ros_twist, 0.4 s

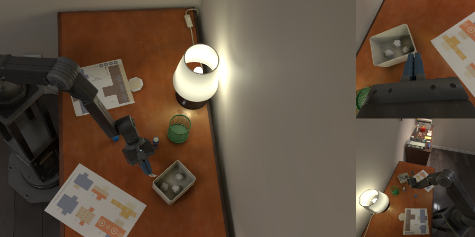R 557 112 848, 75 -26 -60, -32 -95 1, 2. Camera 848 -319 2462, -19 37 -91, 78 62 9

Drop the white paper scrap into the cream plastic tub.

twist: {linear: {x: 0.175, y: 0.094, z: -0.011}, angular: {x: 0.00, y: 0.02, z: 0.13}}
gripper: {position: 0.004}
